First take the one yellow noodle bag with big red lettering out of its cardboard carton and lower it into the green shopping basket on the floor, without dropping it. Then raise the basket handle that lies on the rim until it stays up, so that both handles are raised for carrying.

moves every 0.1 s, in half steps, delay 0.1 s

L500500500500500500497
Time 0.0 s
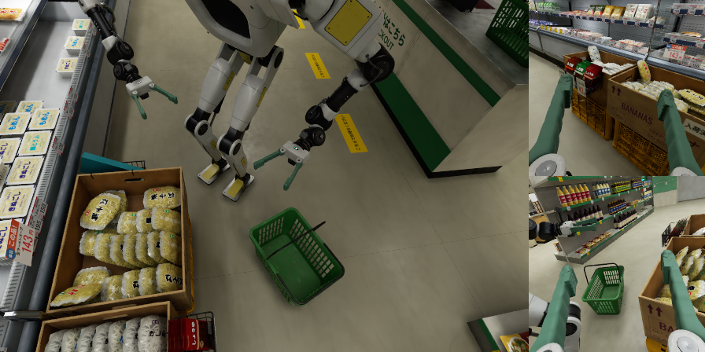C553 R417702478568507427427505432124e332636573 L522706404433507426427509567124e606633478

R495504504501502502500 L487490490502502499500
R489508509503506503500 L467476475505506496491
R483514517503510503500 L447462460509510495500
R478520520504514505500 L434454450513512494495
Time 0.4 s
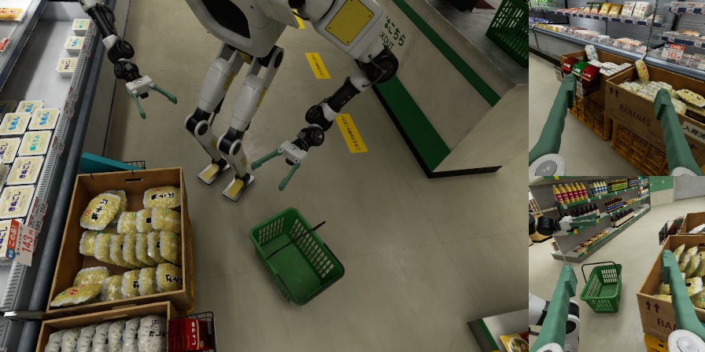C553 R415703480565509424424504435124e332636576 L515701399430511429429508570115e608629470

R473522524505516506500 L428448445514512492500
R470524527505518506500 L425444445514514492495
R470526529505520506500 L425444445514514492500
R470526529505520506500 L426446444514514492495
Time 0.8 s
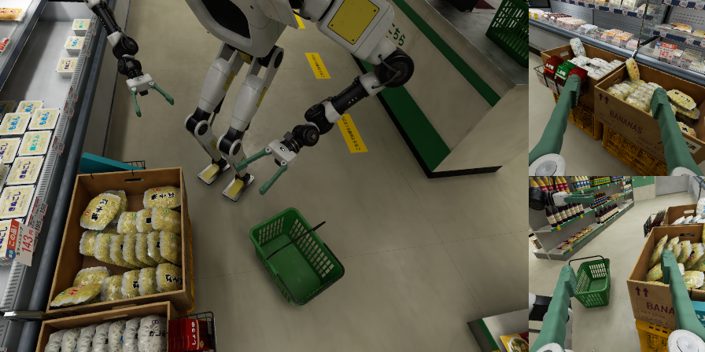C553 R409709485554515417416503446124e334636584 L499689387425522438437504577105e610620451

R467526529506520508500 L426444444514514492500
R467526529506518508500 L426444444514514492495
R470524529505518506500 L426446444515514493500
R470524529505520506500 L428448445515514493500
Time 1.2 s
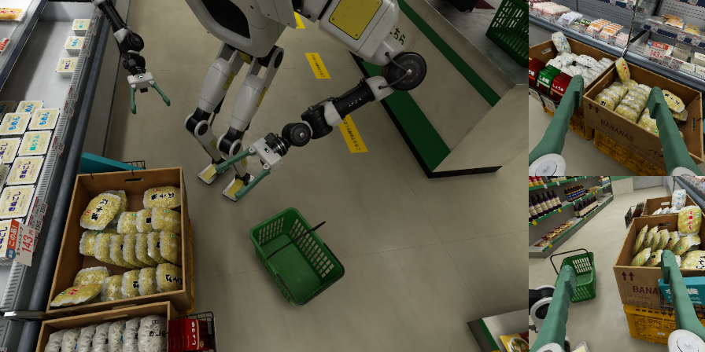C553 R402714492541521411409500458124e336635590 L483677375421533448445499584095e606611433

R470524527505518506500 L430448448512514493495e475488446
R472524525505518506500 L434450450512512493500e472516466
R473522524505516506500 L438452452512512493494e466538474
R476520524505514506500 L444456455511512494500e457546473
